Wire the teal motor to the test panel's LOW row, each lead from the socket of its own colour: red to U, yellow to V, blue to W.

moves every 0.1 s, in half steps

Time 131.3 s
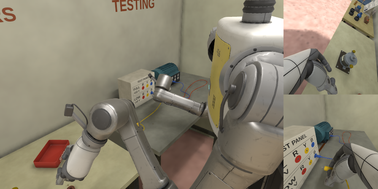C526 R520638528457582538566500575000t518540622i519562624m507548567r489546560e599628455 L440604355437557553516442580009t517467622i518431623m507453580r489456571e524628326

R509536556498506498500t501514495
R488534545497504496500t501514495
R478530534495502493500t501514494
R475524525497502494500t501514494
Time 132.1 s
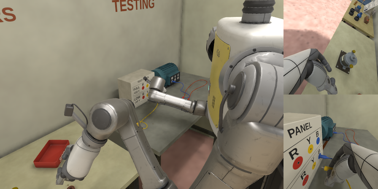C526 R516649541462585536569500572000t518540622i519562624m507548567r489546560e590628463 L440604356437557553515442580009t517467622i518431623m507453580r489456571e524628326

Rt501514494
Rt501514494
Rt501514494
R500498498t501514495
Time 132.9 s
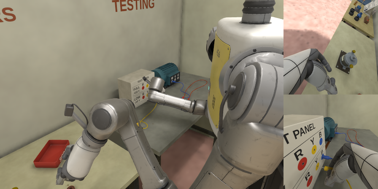C526 R513649543460583538568500573000t518540622i519562624m507548567r489546560e591628464 L440604355437557553516442580009t517467622i518431623m507453580r489456571e524628326

R489498507503496504500t501514494
R489496507t501514495
R491496507t500514495
R491496507t500514495
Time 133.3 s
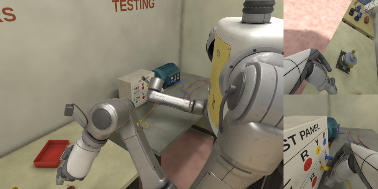C526 R510649545458582538567500574000t518540622i519562624m507548567r489546560e589628465 L440604355437557553516442580009t517467622i518431623m507453580r489456571e524628326

R493498505t500514494
Rt500514494
Rt500514494
R498496500t500514495
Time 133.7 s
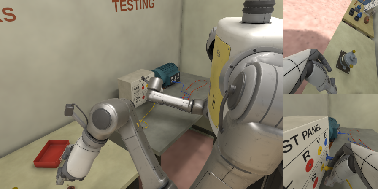C526 R510649546458582538567500574000t518540622i519562624m507548567r489546560e588627466 L440604355437557553516442580009t517467622i518431623m507453580r489456571e524628326

Rt500514495
R498498502t501519492i504481489
R496498503t501520491i504479488
R491498505t501520491
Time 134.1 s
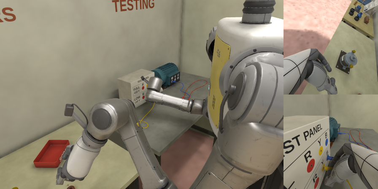C526 R509649546458582538567500574000t518540622i519562624m507548567r489546560e588627466 L440604355437557553516442580009t517467622i518431623m507453580r489456571e524628326

R491498505t501520492
R491498507t501520492
R489498507t501520492
R489498507t501520492
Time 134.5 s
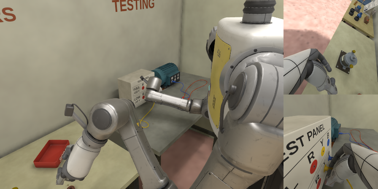C526 R508649547458582538567500574000t518540622i520562624m507548567r489546560e587627467 L440604355437557553516442580009t517467622i518431623m507453580r489456571e524628326

Rt501520491
R494496503t501520492
Rt501520491
Rt501520491
Rt501520491
Rt501520491
R494498501t501520491
R498498498t501520491
R500498496t501520491
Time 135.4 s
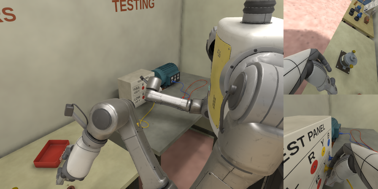C526 R508649547458582538567500574000t518540622i520561623m507548567r489546560e586627467 L440604355437557553516442580009t517467622i518431623m507453580r489456571e524628326

R501498494t501520491
Rt501520491
Rt501520491
Rt501520491
Rt501520491
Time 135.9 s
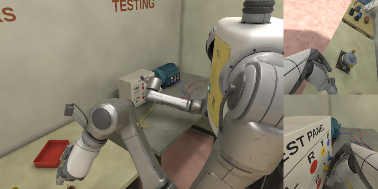C526 R508649547458582538567500574000t518540622i520562624m507548567r489546560e587627467 L440604356437557553515442580009t517467622i518431623m507453580r489456571e524628326

Rt501520491
Rt500510496i501489495
Rt500500499i500499500
Rt500499500i500501500
R500498496t500499500
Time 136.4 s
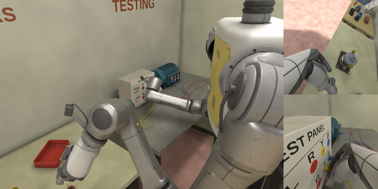C526 R508649547458582538567500574001t518539622i519564624m507548567r489546560e587627467 L440604355437557553515442580009t517467622i518431623m507453580r489456571e524628326

Rt500499500
Rt500499500i500500499
Rt499495500i500504499m500500501r500500501
Rt499495500i499505499m500499506r500498505
Ri499505499m500498508r500499506
Ri499502500m500498508r500499506
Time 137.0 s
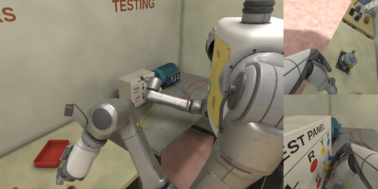C526 R508649547458582538567500574008t517534622i519569623m507547573r489545564e587627467 L440604355437557553515442580009t517467622i518431623m507453580r489456571e524628326

R507492495502500502500m500500506r500499506
R513482490503500504500i500499501m500501505r500499505
R523470479507500507500m500500502e528500487
R532458466509500509500m500500502e541500479
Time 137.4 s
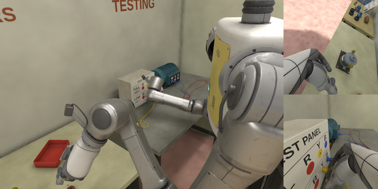C526 R510646545456580540567500574008t517533622i518569624m507547579r489544571e590628465 L440604356437557553515442580009t517467622i518431623m507453580r489456571e524628326

R525452445509498509500e538502466
R504456420505492507500e523506459
R478468405502488502500e503510460
R458480400498486498500e484512466
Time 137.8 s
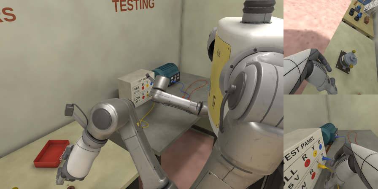C526 R513638533451576541564500577008t517533622i518569624m507547580r489544571e596629457 L440604355437557553516442580009t517467622i518431623m507453580r489456571e524628326

R448486401497486496500e469512470
R444490400495484493500e466508484
R437494406495482493500e465504506
R428498414497482496500e454504510
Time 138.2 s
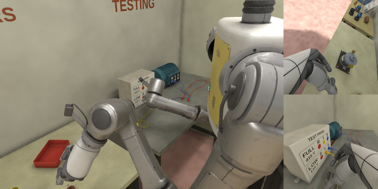C526 R502636513450579535556499583008t517533622i518569624m507547580r489544571e590630454 L440604355437557553515442580009t517467622i518431623m507453580r489456571e524628326

R414504431496482498500e439504505
R403512454496480498500e431504506
R394518475498480500500e428500511
R393520489500480500500e429496517
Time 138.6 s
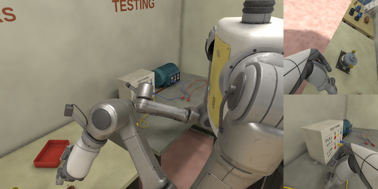C526 R484638500447581527545500589008t517533622i518569624m507547580r489544571e576631455 L440604355437557553515442580009t517467622i518431623m507453580r489456571e524628326

R393522499500480502500e431492522
R397526505500482502500e435488524
R408530511500486502500
R419528516500488502500e447490507
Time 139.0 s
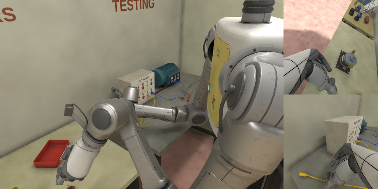C526 R459644500444581520533500594008t517533622i518569624m507547580r489544571e563629459 L440604355437557553515442580009t517467622i518431623m507453580r489456571e524628326

R435526518500490502500e455492505
R448524516500492502500
R460518513502494502500
R472512511502496502500
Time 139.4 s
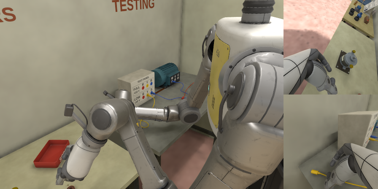C526 R447649503442580517527500596008t517533622i518569624m507547580r489544571e555627460 L440604355437557553515442580009t517467622i518431623m507453580r489456571e524628326

R485506506
R494502503
hold
hold
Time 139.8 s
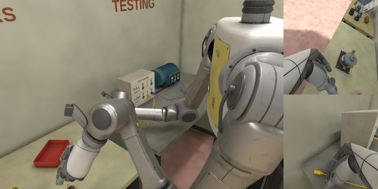C526 R445650504442580516527500596008t517533622i518569624m507547580r489544571e553627461 L440604355437557553515442580009t517467622i518431623m507453580r489456571e524628326

hold
R483502504500498500500
R465508510
R454514512498498500500
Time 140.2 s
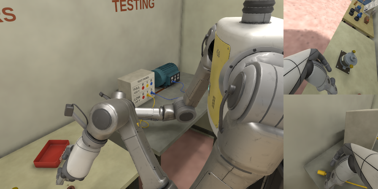C526 R441651505442580516526500597008t517533622i518569624m507547580r489544571e550626461 L440604355437557553515442580009t517467622i518431623m507453580r489456571e524628326

R460520511
R473524507500498500500
R486528502e487494506
R496524501
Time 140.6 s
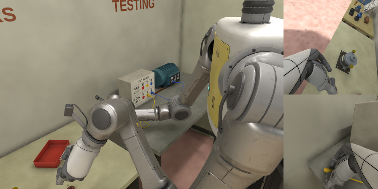C526 R435657507442580515525500597008t517533622i518569624m507547580r489544571e544624462 L440604355437557553515442580009t517467622i518431623m507453580r489456571e524628326

R498516500
R500508498
hold
hold
Rt500503500i500496500
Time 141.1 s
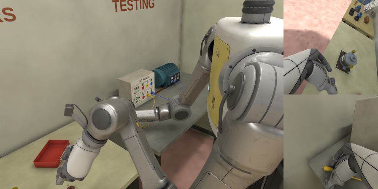C526 R435659507442580515525500597008t517533622i518569624m507547580r489544571e544624462 L440604355437557553516442580009t517467622i518431623m507453580r489456571e524628326

Rt501504500i500495500
Rt501504500i500495500
Rt501504500i501495500
Rt501504500i501495500
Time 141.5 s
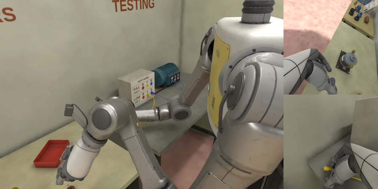C526 R435659507442580515525500597002t518537622i519564624m507547580r489544571e544624462 L440604355437557553515442580009t517467622i518431623m507453580r489456571e524628326

Rt499500500i500499500
Rt500505498i500495497m500500499r500500499
Rt501510496i502490494m500500497r500500497
Rt501514494i502486492m500500496
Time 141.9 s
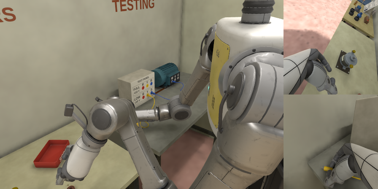C526 R435660507442580515525500597000t518539622i519562623m507547578r489544569e544624462 L440604355437557553515442580009t517467622i518431623m507453580r489456571e524628326

Rt501509497i502491496r500500497
Rt500505498i501495498m500500497r500500497
Rt500505499m500500497r500500497
Rm500500497r500500497
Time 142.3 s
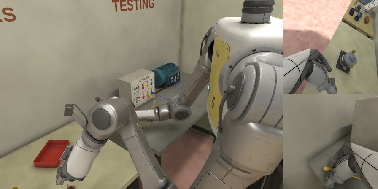C526 R435659507442580515525500597000t518539622i519562623m507547574r489544565e544624462 L440604355437557553515442580009t517467622i518431623m507453580r489456571e524628326

Rm500500497r500501497
hold
R502488498m500500497r500501497
R508468499
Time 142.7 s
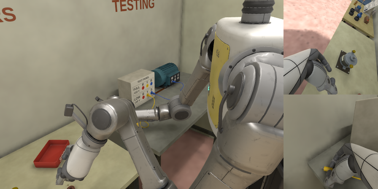C526 R435658507442580515524500597000t518539622i519562623m507547571r489545562e544624462 L440604355437557553515442580009t517467622i518431623m507453580r489456571e524628326

R521448495t501506498m500501497r500501498
R540434489500504500500
R561432481498506502500t501508497i501494497m500501498r500501499e537512495
R582438474496508501500t501509497i501492497m500501499e552518488
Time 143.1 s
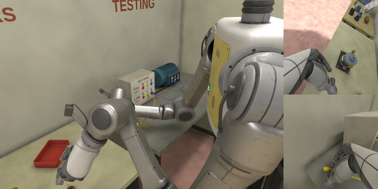C526 R442647505442580515526501596000t518539622i519562623m507548568r489546561e550626461 L440604355437557553516442580009t517467622i518431623m507453580r489456571e524628326

R597448468496510501500t501510497i501491496e561520479
R601452464496510500500t501512496i502489495e562520473
R601454466496510500500t501513495i502488493e561516477
R602454470496510500500t501513495i502487493e562512490
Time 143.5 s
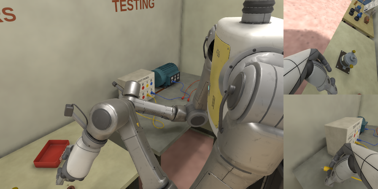C526 R464635498442580517533505594000t518540622i519562623m507549568r489546560e563630457 L440604355437557553516442580009t517467622i518431623m507453580r489456571e524628326

R605458483496512501500t502514495i503486493e563508492
R607462497496512501500t501514495e565506492
R609470517494512501500t501514495e567502494
R604480537494512499500t501514494e568498502
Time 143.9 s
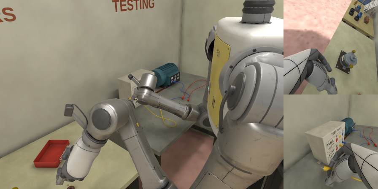C526 R486628499442579518541509591000t518540622i521562623m507549568r489546560e577631456 L440604355437557553516442580009t517467622i518431623m507453580r489456571e524628326

R600488555494512499500t501514494e569494511
R595494566496512500500t501514494e569490515
R590498574496512500500t501509497i500491496e566488518
R585500577496512501500t501506498i500494498e562486520
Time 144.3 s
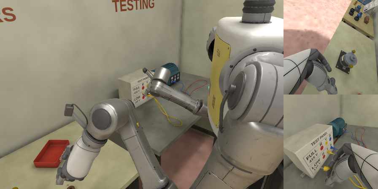C526 R503628511443580520547512588000t518540622i520562624m507549568r489546560e592629458 L440604355437557553516442580009t517467622i518431623m507453580r489456571e524628326

R583502579498510502500i500494498e560484520
R581502581498510500500t501507497i501492496e558482519
R578502582498510500500t501509496i501490495e554478521
R578502584498510502500t501510496i501489494e550476522
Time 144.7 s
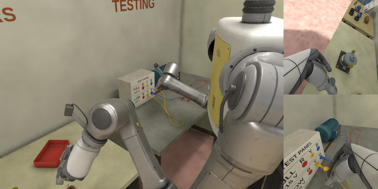C526 R521629530444580521553515583000t518540622i519562624m507549568r489546560e604625462 L440604355437557553516442580009t517467622i518431623m507453580r489456571e524628326

R576504584498510502500t502512495i502488494e548478522
R576504584496510500500t502513495i503487493e541476523
R576502584498508500500t502514495i503486493e537476525
R574504584498508500500t502514495e535476525
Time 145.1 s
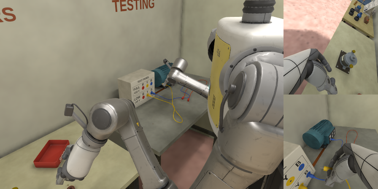C526 R537630548445580522558518580000t518540622i520562624m507549568r489546560e614620467 L440604356437557553516442580009t517467622i518431623m507453580r489456571e524628326

R576504584498510502500t502514494e533476524
R576504584498510502500e529474526
R576508584498508502500e527474524
R576510582500508502500e523476523
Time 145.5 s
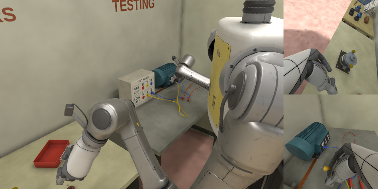C526 R552632566445580523562521576000t518540622i520562624m507549568r489546560e621615472 L440604355437557553516442580009t517467622i518431623m507453580r489456571e524628326

R578512582502508502500e524476521
R579518580502506502500
R577520578504504502500
R575524574505504505500
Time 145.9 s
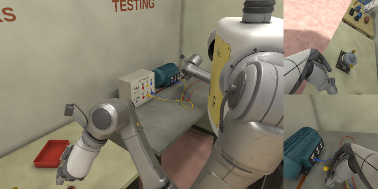C526 R566635581444579525564522574000t518540622i520562624m507549568r489546560e625610477 L440604355437557553516442580009t517467622i518431623m507453580r489456571e524628326

R568524569505504505500
R559528564504504502500e503484525
R539532559500504500500
R516536552496504498500
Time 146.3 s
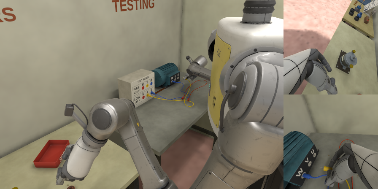C526 R578641597442577527565523573000t518540622i520562624m507549568r489546560e626606482 L440604355437557553516442580009t517467622i518431623m507453580r489456571e524628326

R495536544495504495500
R478534534495504493500
R473526525497504494500
R473518519497502496500
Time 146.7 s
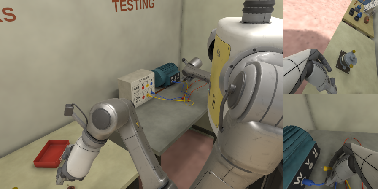C526 R574648604446580526567523570000t518540622i520562624m507549568r489546560e618606489 L440604356437557553515442580009t517467622i518431623m507453580r489456571e524628326

R480508516t503512495i501489494
R485502510t503508497i500493497
R491500505t502506498i499494498
R498498502500502498500t503506498
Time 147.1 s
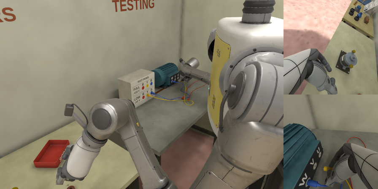C526 R571650606446581525567523570000t518540622i519562624m507549568r489546560e614606492 L440604356437557553516442580009t517467622i518431623m507453580r489456571e524628326

Rt503506498
Rt502506498
Rt502506498
Rt502506498
Rt502506498
R500496496t502506498
hold
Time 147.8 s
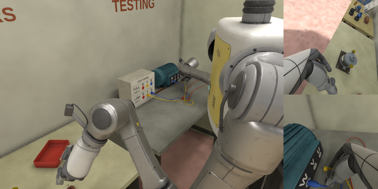C526 R571649606447581525568523570000t518540622i519562625m507549568r489546560e613606492 L440604355437557553515442580009t517467622i518431623m507453580r489456571e524628326

R500496498
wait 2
R498496502502498500500
R493494507502498502500
R491494509
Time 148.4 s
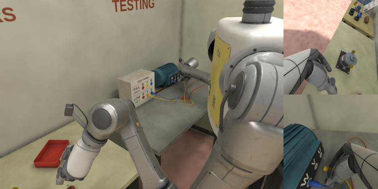C526 R570649607447581525567522570000t518540622i519562625m507549568r489546560e613606493 L440604355437557553516442580009t517467622i518431623m507453580r489456571e524628326

R491494509
R491496507
R491496507
R491498507
